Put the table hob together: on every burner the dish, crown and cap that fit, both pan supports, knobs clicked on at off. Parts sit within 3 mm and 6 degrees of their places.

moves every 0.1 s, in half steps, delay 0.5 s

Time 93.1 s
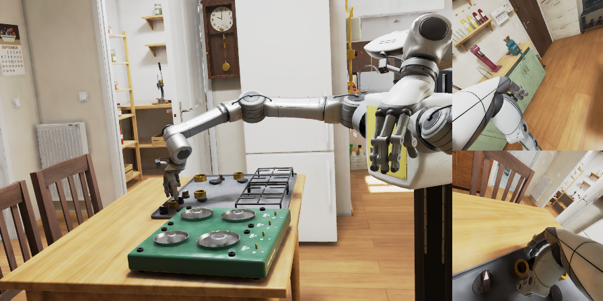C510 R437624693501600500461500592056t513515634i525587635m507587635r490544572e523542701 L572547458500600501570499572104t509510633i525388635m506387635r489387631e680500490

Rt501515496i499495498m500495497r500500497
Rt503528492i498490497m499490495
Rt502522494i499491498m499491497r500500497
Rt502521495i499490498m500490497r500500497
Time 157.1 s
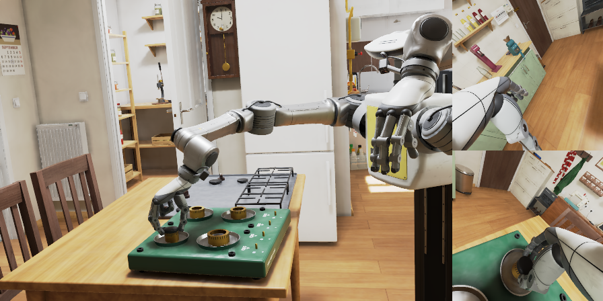C510 R452610566500600500401500487038t514523634i526577636m507577635r489546560e525544642 L572547457500600501570499572104t509510633i525388635m506387635r489387631e680500491

R500486606501524497500r500499503
R499492609501524497500
R499496609502526499500
R501498608502526499500
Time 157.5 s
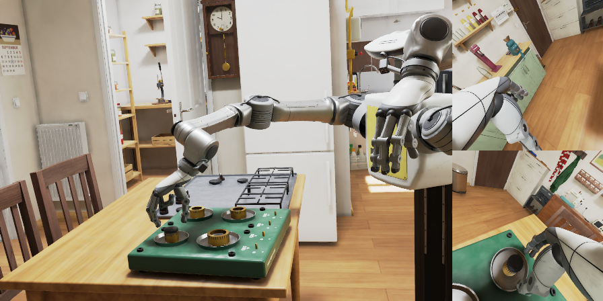C510 R451605572499600500400499492060t512513634i526588636m507589635r489545567e524539648 L572547457500600501570499572104t509510633i525388635m506387635r489387631e680500491

R501502608502524499500
R501506608502524499500
R501508608502526499500
R501510608501524497500
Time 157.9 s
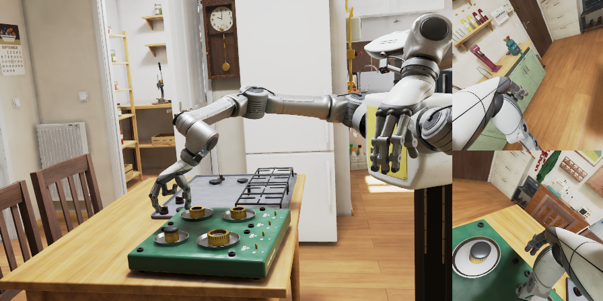C510 R451602596499600499401499511070t512508634i526594636m507594635r489544571e521531670 L572547458500600501570499572104t509510633i525388635m506387635r489387631e680500491

R501512608501524497500
R502514605502524499500
R500518603502524499500
R500520603502524499500
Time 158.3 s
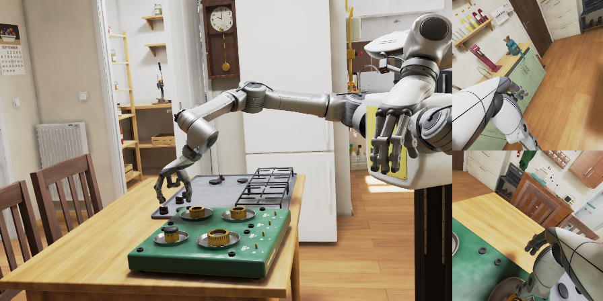C510 R450603619499600500404499529070t512508634i526594636m507594635r489543571e522529685 L572547458500600501570499572104t509510633i525388635m506387635r489387631e680500491

R500526603500524500500
R500530599500524500500
R500536592502522499500
R501540582503520501500
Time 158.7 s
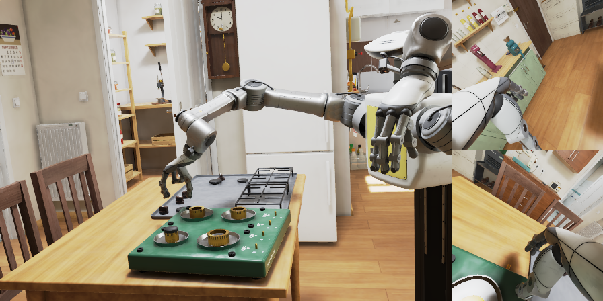C510 R449606642500600500411500546070t512508634i526594636m507594635r489543571e524529698 L572547458500600501570499572104t509510633i525388635m506387635r489387631e680500490

R503542557501514502500
R504540533500508500500
R503530512
R501518502
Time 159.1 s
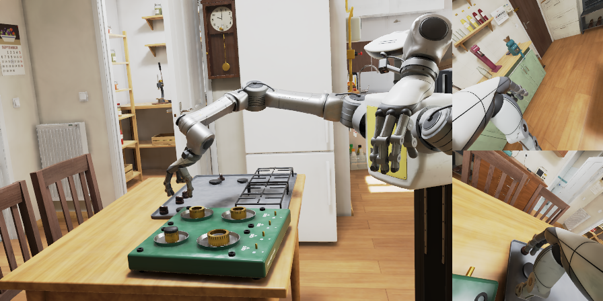C510 R449612661500600499419500559070t512508634i526594636m507594635r489543571e527531707 L572547458500600501570499572104t509510633i525388635m506387635r489387631e680500490

R502506499
hold
hold
hold
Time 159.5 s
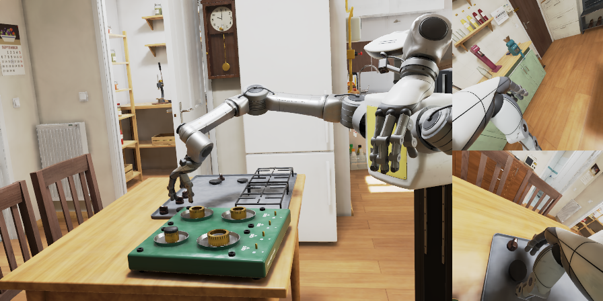C510 R448622675500600500426501568070t512508634i526594636m507594635r489543571e527536712 L572547458500600501570499572104t509510633i525388635m506387635r489387631e680500490

hold
R502498496
R501498494
hold
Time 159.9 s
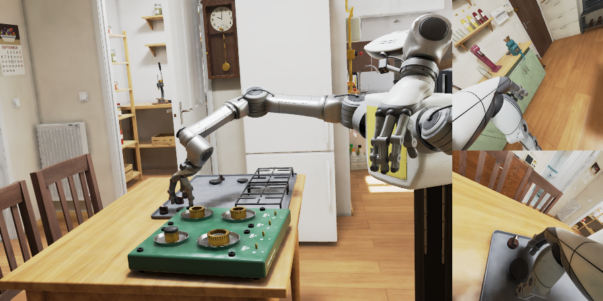C510 R448623675500600500426500568070t512508634i526594636m507594635r489543571e527537712 L572547458500600501570499572104t509510633i525388635m506387635r489387631e680500490

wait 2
R502512499t501504500i500498500m500497500
R502524499t501507500i500494500m500494500
R503530498t502510500i500491500m500491500
R503524498t502511500i500490500m500490500
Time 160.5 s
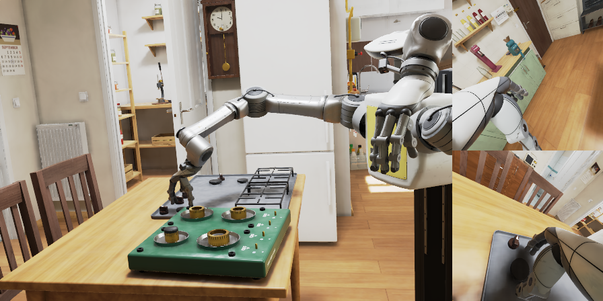C510 R448623674500600500426500568070t512508634i526594636m507594635r489543571e527537711 L572547458500600501570499572104t509510633i525388635m506387635r489387631e680500490

R503514498t502510501i500489500m500489500
Rt501509501i500489500m500489500
Rt500502499i500498499m500498499
Rt501514497i499495499m499494498r500500498
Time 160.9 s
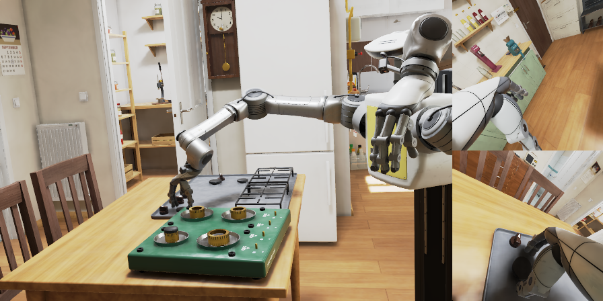C510 R448628675500600500426500568058t513514634i526588636m507588635r489543571e526539710 L572547458500600501570499572104t509510633i525388635m506387635r489387631e680500490

Rt502525494i498491498m499490496r500500497
Rt502528493i498488498m499487496r500500497
Rt502529492i499485497m500485495r500500497
R503498501t502529493r500500497
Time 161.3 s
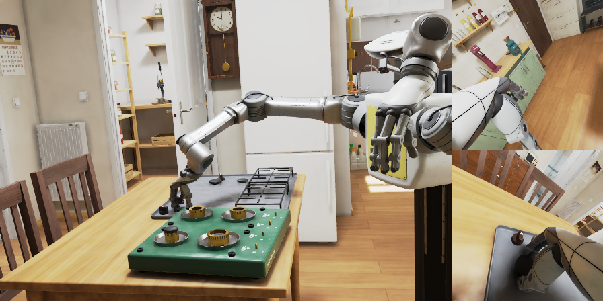C510 R448630674500600500426500568044t513520635i526579636m507580636r489543571e526540710 L572547458500600501570499572104t509510633i525388635m506387635r489387631e680500490

R503492501t502528493m500485496r500500497
R502486499t502529492r500501497
R502478499t502529492r500501497
R503474498t502529492r500501497
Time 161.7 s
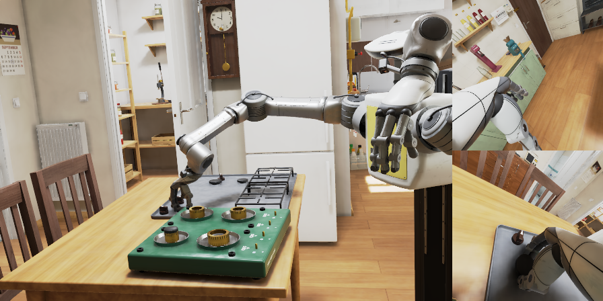C510 R448630674500600500426500568042t514522634i525580635m506580635r489544568e526540710 L572547458500600501570499572104t509510633i525388635m506387635r489387631e680500490

R503476498t502529492r500501497
R502482499t502529492
R502490499t502529492r500501499
Rt502529492r500501499
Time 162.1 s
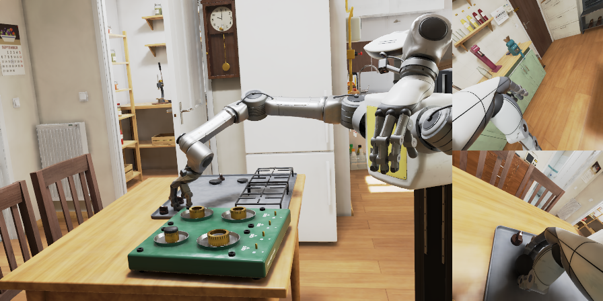C510 R448628675500600500426500568042t514522634i526579635m507580635r489544564e526540710 L572547458500600501570499572104t509510633i525388635m506387635r489387631e680500490

Rt502529492
Rt502529492
R502494499t502529492
R502484496t502529492
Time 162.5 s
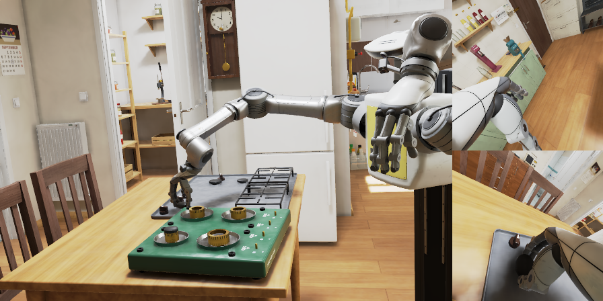C510 R448625674500600500426500568042t514522634i526579635m507580635r489546561e527538711 L572547458500600501570499572104t509510633i525388635m506387635r489387631e680500490

R505472490t502529492e496484486
R510458475t502529492e497478483
R516448457t502529492
R523448434t502529492
R527450418t502529492i497485497
R530456408t502529492
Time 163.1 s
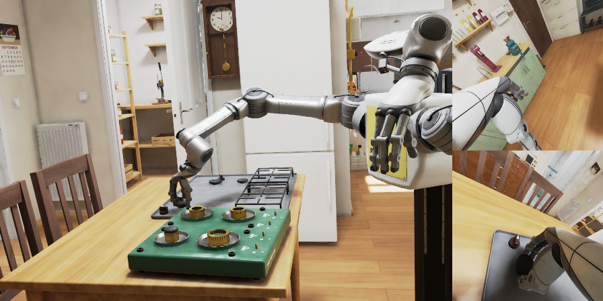C510 R448624674500600500426500568042t514522634i526579635m507580635r489546560e527537711 L572547458500600501570499572104t509510633i525388635m506387635r489387631e680500490

R531462406t502529492
R532468403t502529492
R532472403500500500500t502529492
R530478401t502529492
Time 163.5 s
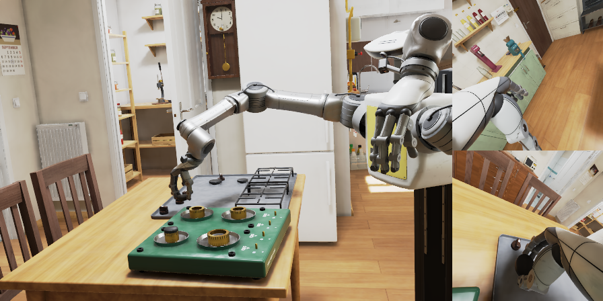C510 R452613664500600500426500568042t514522634i526579635m507580635r489546560e526530705 L572547458500600501570499572104t509510633i525388635m506387635r489387631e680500490

R532484400t502529492
R531490406t502529492
R528498417t502529492
R522510437t502529492
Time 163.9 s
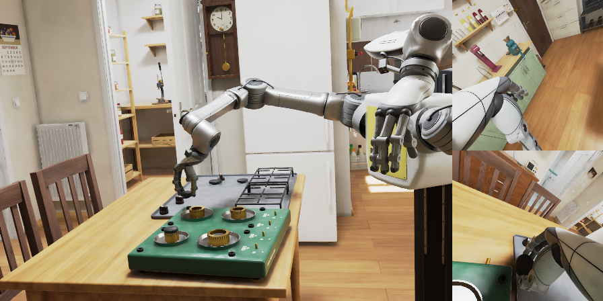C510 R457607646500600500426500568042t514522634i525579636m507580635r489546560e524527697 L572547458500600501570499572104t509510633i525388635m506387635r489387631e680500490

R516516457t502529492
R508516479t501529492
R503512493t501529492
R503506501t501529492
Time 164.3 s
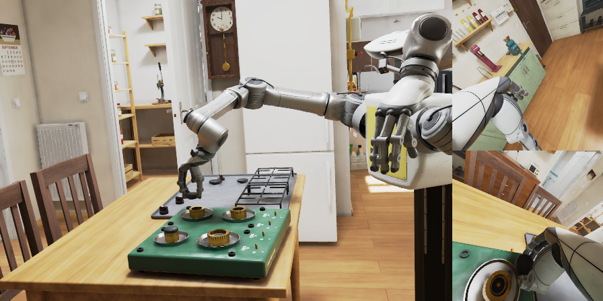C510 R464603626500600500426500568042t514522634i525579636m507580635r489546560e522526682 L572547458500600501570499572104t509510633i525388635m506387635r489387631e680500491

Rt501529492
Rt501529492
Rt501529492
Rt501529492
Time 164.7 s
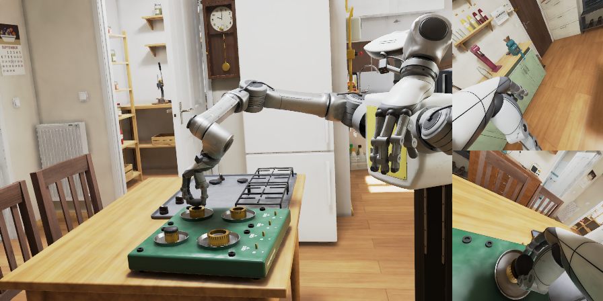C510 R467607616500600500426500568042t514522634i525579636m507580635r489546560e522529673 L572547458500600501570499572104t509510633i525388635m506387635r489387631e680500491

Rt501529492
Rt501529492
R501498502t501529492
Rt501529492
R503498501t501529492
Rt501529492
Rt500529492
R503498501501500502500t500529492
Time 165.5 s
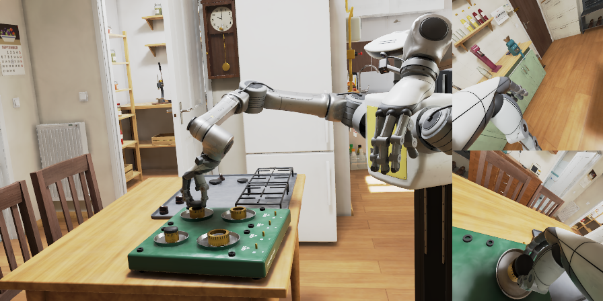C510 R467607616500600500426500568042t514522634i525579636m507580635r489546560e522529673 L572547458500600501570499572104t509510633i525388635m506387635r489387631e680500491

R503500501t500529492
R502504499t500529492
R502508499t500529492
R503508501t500529492
R503508501t500529492
R503510501t500529492
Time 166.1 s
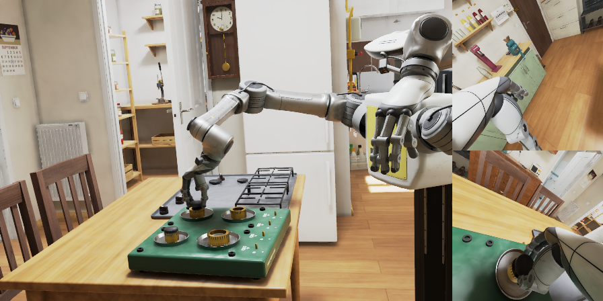C510 R467608616499600500426499568042t514522634i525579636m507580635r489546560e522529673 L572547458500600501570499572104t509510633i525388635m506387635r489387631e680500491

R503506501t500529492
Rt500529492
Rt500529492
Rt500529492
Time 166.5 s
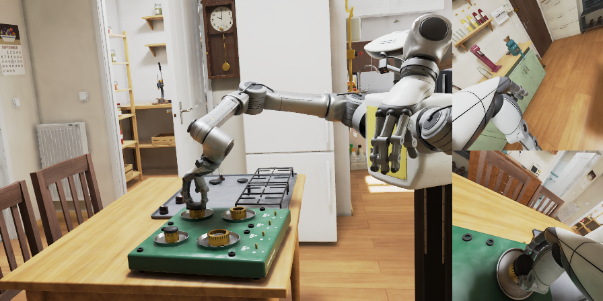C510 R467609616499600500426499568042t514522634i525579636m507579635r489546560e521530673 L572547458500600501570499572104t509510633i525388635m506387635r489387631e680500491

Rt499523494i499488498m500489497
Rt500509498i500495499m500496499
R503500501t500499500i500501500m500501500
hold
Ri499501500m500501500
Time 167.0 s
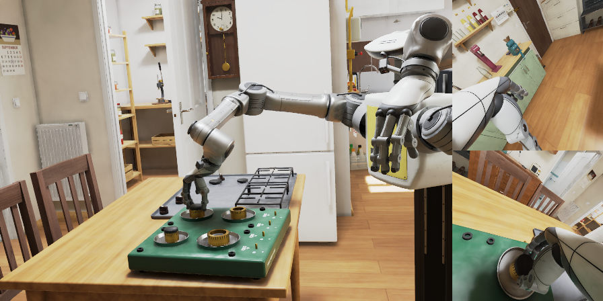C510 R467610616499600500426499568043t514521634i526580636m507580635r489546560e521531673 L572547458500600501570499572104t509510633i525388635m506387635r489387631e680500490

R502498499t500500499i500501500
R503494501t500498500i500503500m500502500
R505484504t499494500i500506500m500506500r500499503
R506474510t499492500i500508500m500509500r500498506
R512466530500502500500t499491500i500509500m500510500r500497507
R518462555t499493500i500507500r500498507
R523464580500504500500
R528470595500506500500t500499500r500500503
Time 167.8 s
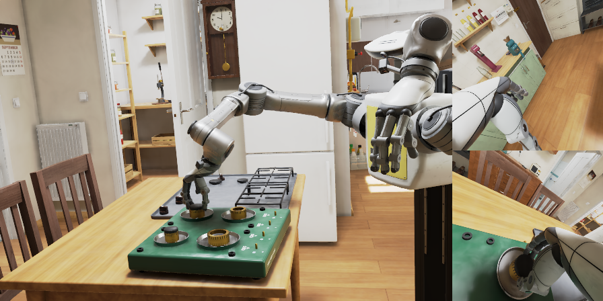C510 R467609616499600500426499568051t513517634i526584636m507584636r489546561e521530674 L572547458500600501570499572104t509510633i525388635m506387635r489387631e680500490

R531478603
R532484605501504497500
R533490607501506497500r500500501e532482586
R533494607502506499500
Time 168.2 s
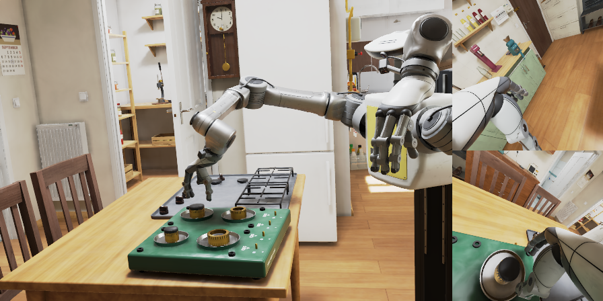C510 R469603624499600500427499568069t512508634i526593636m507593636r489543569e522526680 L572547458500600501570499572104t509510633i525388635m506387635r489387631e680500491

R533494607502506499500
R533496607502506499500
R533500607501506497500
R533502607501506497500
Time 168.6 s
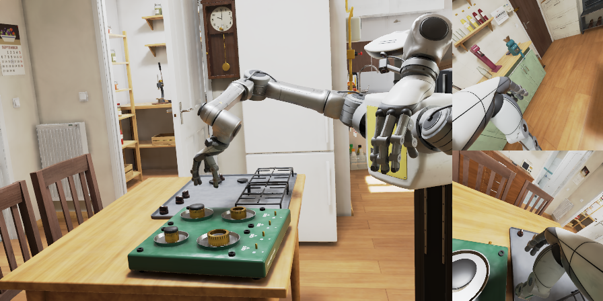C510 R475599646499600500430500571070t512508634i525594636m507594636r489543571e528520701 L572547458500600501570499572104t509510633i525388635m506387635r489387631e680500490

R532502605502506499500
R532504605500506500500
R532506605500506500500
R534508604502506499500
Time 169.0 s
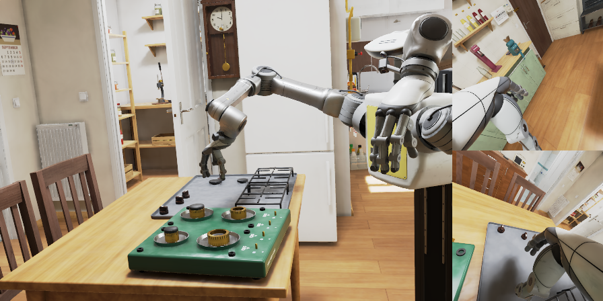C510 R482598672499600500433500574070t512508634i525594636m507594636r489543571e540517725 L572547458500600501570499572104t509510633i525388635m506387635r489387631e680500490

R534508604502506499500
R532510605502506499500
R532512605500506500500
R532514605
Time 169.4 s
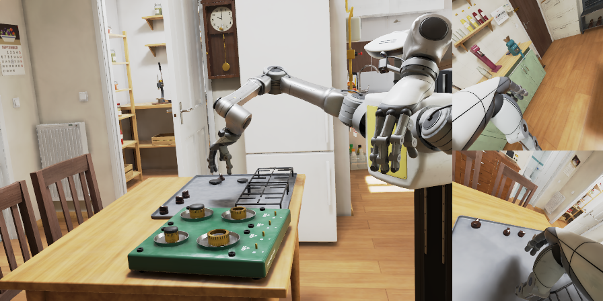C510 R487599692499600499436500576070t512508634i525594636m507594636r489543571e550518738 L572547458500600501570499572104t509510633i525388635m506387635r489387631e680500490

R534516604500504500500
R533516602503506501500
R533520602503506501500
R533522602500506500500
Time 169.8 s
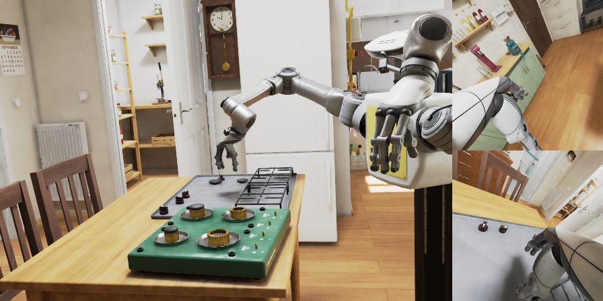C510 R494602715500600500439500579070t512508634i525594636m507594636r489543571e565521752 L572547458500600501570499572104t509510633i525388635m506387635r489387631e680500490

R533526602500506500500
R532532600500506500500
R528538591501504502500
R525542579501504502500
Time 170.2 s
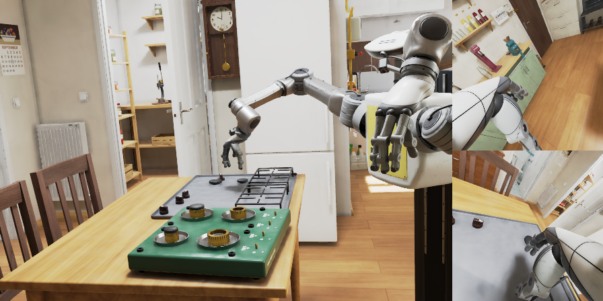C510 R500606738500600500442500581070t512508634i525594636m507594636r489543571e582523761 L572547458500600501570499572104t509510633i525388635m506387635r489387631e680500490

R519542554
R513540532
R507530515
R502516503
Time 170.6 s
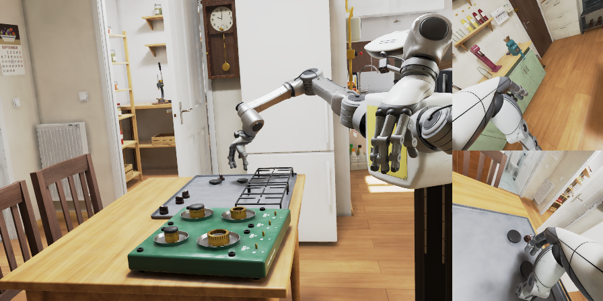C510 R506612760501600500445501583070t512508634i525594636m507594636r489543571e594524765 L572547458500600501570499572104t509510633i525388635m506387635r489387631e680500490

R501506497
hold
hold
hold
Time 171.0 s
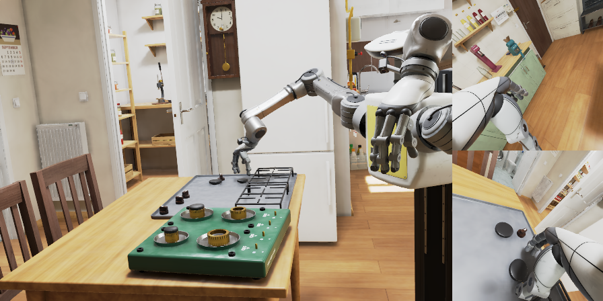C510 R509622770500600500446500584070t512508634i525594636m507594636r489543571e596525766 L572547458500600501570499572104t509510633i525388635m506387635r489387631e680500490

hold
hold
R503496498
hold
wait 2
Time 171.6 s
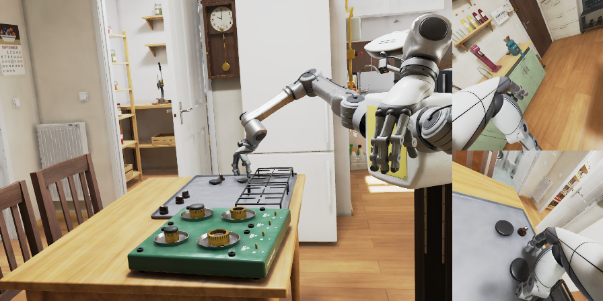C510 R509623771500600500446500584070t512508634i525594636m507594636r489543571e595525766 L572547458500600501570499572104t509510633i525388635m506387635r489387631e680500490

R501512497t501504500i500498500m500497500
R501526497t501507500i500495500m500493500
R502530499t502510501i500492500m500490500
R503526498t502510501i500490500m500489500
R503514498t502510500i500489500m500489500
Rt502509500i500489500m500490500
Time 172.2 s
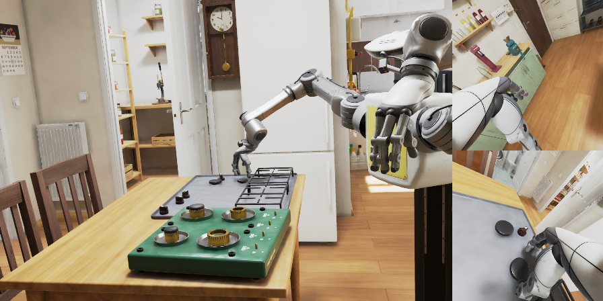C510 R509623770500600500446500584070t512508634i525594636m507594636r489543571e595525766 L572547458500600501570499572104t509510633i525388635m506387635r489387631e680500490

Rt500499500i500494500m500501500
Rt500506498i500497499m500496498
Rt501518496i499493498m500492497r500501497
Rt503529493i498488497m500486496r500500497
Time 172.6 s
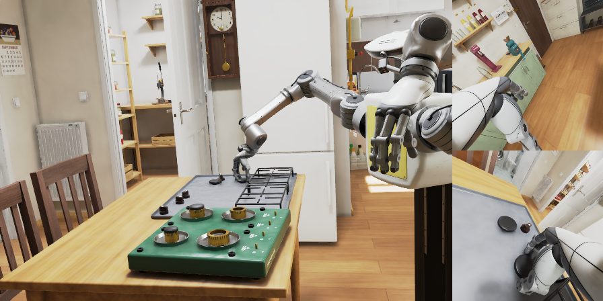C510 R509630770500600500446500584048t513519635i525584636m507582636r489543571e591526765 L572547458500600501570499572104t509510633i525388635m506387635r489387631e680500490

Rt503529493i498486497m499486496r500500497
R502496499t503530492i498485496m499485495r500500497
R502492499t503529492r500500497
R502486499t503529492i499485497r500500497
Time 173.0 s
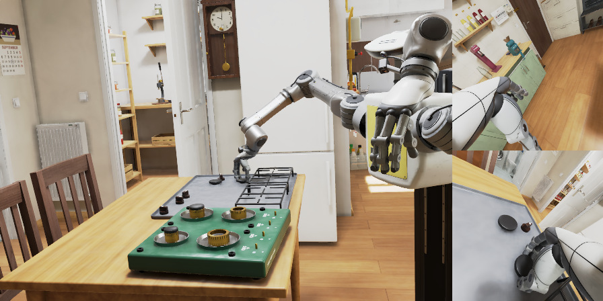C510 R509630770500600500446500584044t513519634i526579636m507579635r489543571e591526765 L572547458500600501570499572104t509510633i525388635m506387635r489387631e680500490

R502478499t503529492r500501497
R502474499t502529492r500501497
R503478498t502529492r500501497
R503484498t502529492
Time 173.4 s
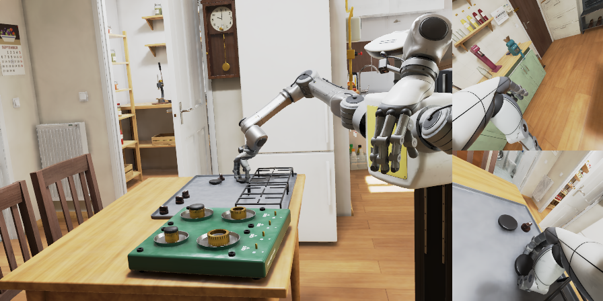C510 R509630770500600500446500584041t514521634i525579635m506579635r489543568e591526765 L572547458500600501570499572104t509510633i525388635m506387635r489387631e680500490

R502490499t502529492r500501498
Rt502529492
Rt502529492r500502499
Rt502529492
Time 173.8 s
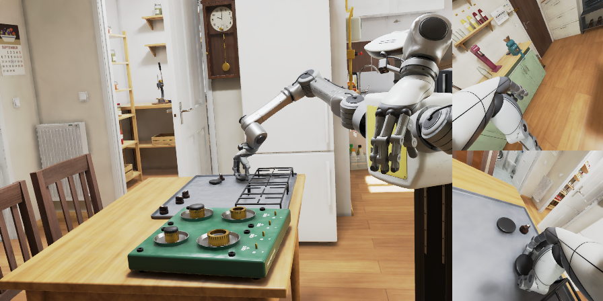C510 R509626770500600500446500584041t514521634i526579636m506579635r489544563e593525766 L572547458500600501570499572104t509510633i525388635m506387635r489387631e680500490

R503494498t502529492
R501484494t502529492
R502472487t502529492
R500460469t502529492
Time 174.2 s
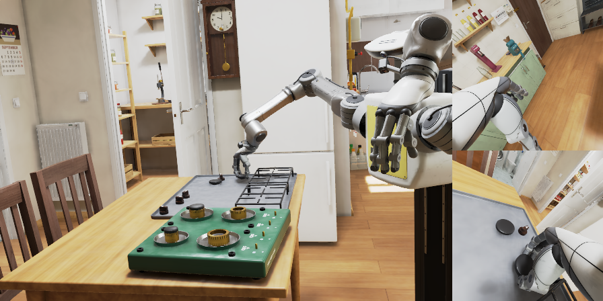C510 R509625770500600500446500584041t514521634i526579636m506579635r489547560e594525766 L572547458500600501570499572104t509510633i525388635m506387635r489387631e680500490

R499452449500498500500t502529492
R496452425t502529492
R495454409500496500500t502529492
R494458400500494500500t502529492
R494462395t502529492
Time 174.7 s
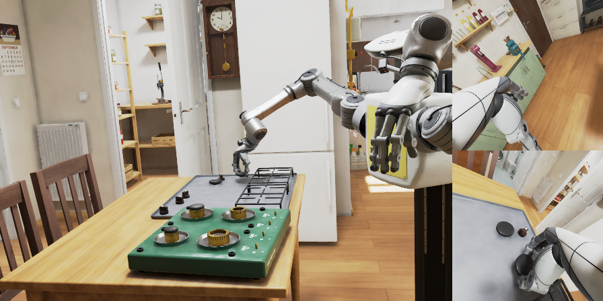C510 R508620767500600500446500584041t514521634i526579636m506579635r489547560e596525766 L572547458500600501570499572104t509510633i525388635m506387635r489387631e680500490

R496468394499496498500t502529492
R495472393499494498500t502529492
R495474393499494498500t502529492
R495476393499496498500t502529492i497485496e425492471
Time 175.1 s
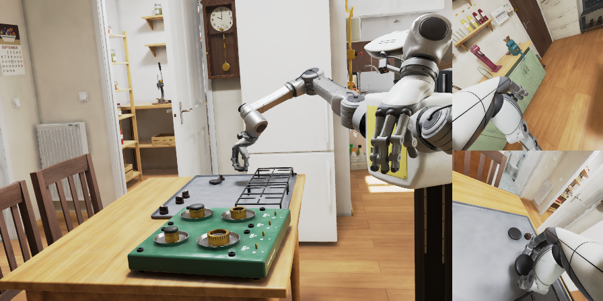C510 R507610750499600500444499583041t514521634i526579636m506579635r489547560e594524765 L572547458500600501570499572104t509510633i525388635m506387635r489387631e679500490

R495478393500496500500t502529492m500486496
R495478393500494500500t502529492
R496482392499494498500t502529492
R495482393500494500500t502529492
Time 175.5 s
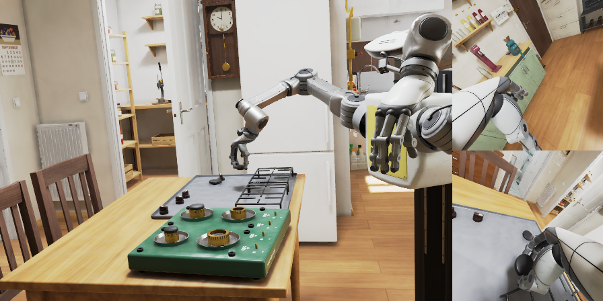C510 R506604728500600500441500581041t514521634i526579636m506579635r489547560e583524762 L572547458500600501570499572104t509510633i525388635m506387635r489387631e680500490

R495482393500494500500t502529492e416490437
R495484393t502529492e417490431
R495486393497496499500t502529492e421492426
R495488393497494499500t502529492e425494421
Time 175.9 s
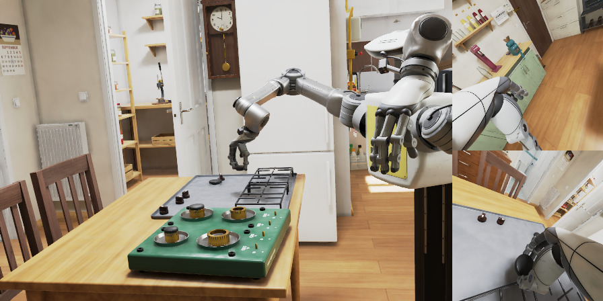C510 R505601708500600500438500579041t514521634i525579635m506579635r489547560e571522756 L572547458500600501570499572104t509510633i525388635m506387635r489387631e680500490

R495490393500494500500t502529492
R496490392500494500500t502529492
R494492391t502529492
R495494393498496501500t502529492
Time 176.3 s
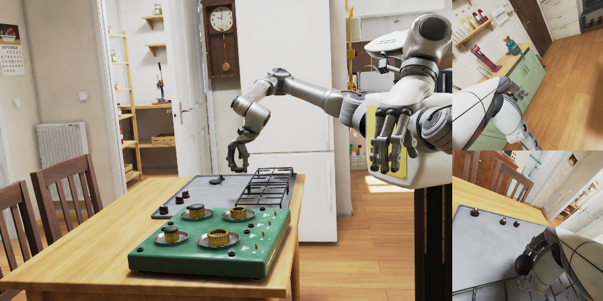C510 R504597682500600500435500576041t514521634i525579635m506579635r489547560e550520740 L572547458500600501570499572104t509510633i525388635m506387635r489387631e680500490

R496496394498494501500t502529492
R496498392498494501500t501529492
R496500392500494500500t501529492e463504398
R495504393500494500500t501529492
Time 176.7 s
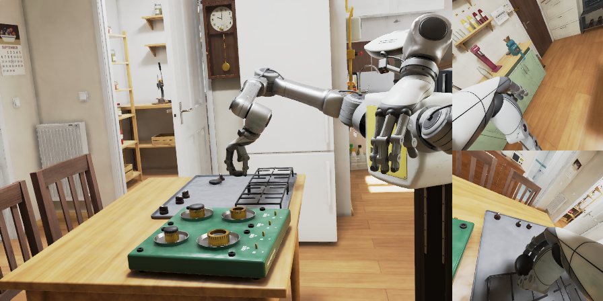C510 R503596659500600500433500574041t514521634i525579635m506579635r489547560e536519721 L572547458500600501570499572104t509510633i525388635m506387635r489387631e680500490

R495508393498494501500t501529492
R497514396t501529492
R498522405498496501500t501529492
R498528417498494501500t501529492
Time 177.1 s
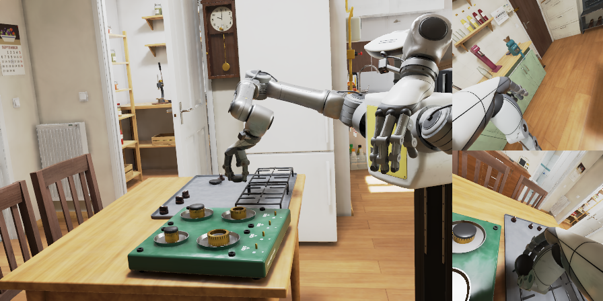C510 R502596637500600500430500571041t514521634i525579635m506579635r489547560e527520700 L572547458500600501570499572104t509510633i525388635m506387635r489387631e680500490

R498534440t501529492
R498536466t501529492
R500528488t501529492
R502516499t501529492
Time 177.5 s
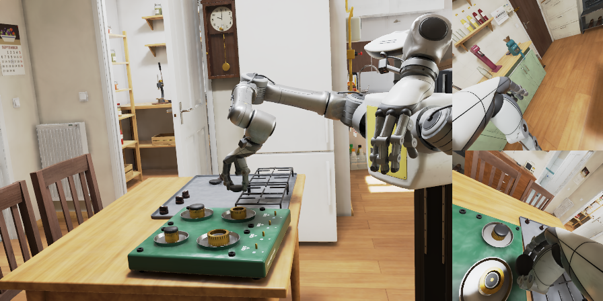C510 R501598617500600500428501570041t514521634i525579635m506579635r489547560e524522684 L572547458500600501570499572104t509510633i525388635m506387635r489387631e680500490

R503506501t501529492
Rt501529492
Rt501529492
Rt501529492
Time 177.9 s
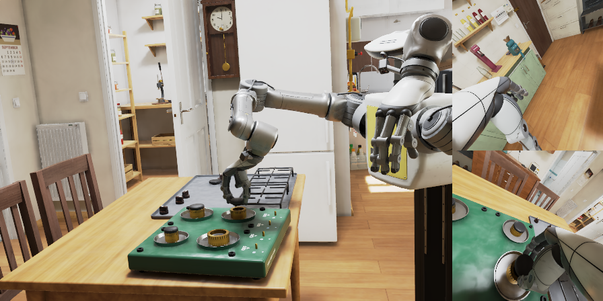C510 R500606606500600499427501568041t514521634i525579635m506579635r489547560e522529670 L572547458500600501570499572104t509510633i525388635m506387635r489387631e680500491

Rt501529492
Rt500529492
R504498502t500529492
Rt500529492
R501500502t500529492
Rt500529492
R503498501t500529492
Rt500529492
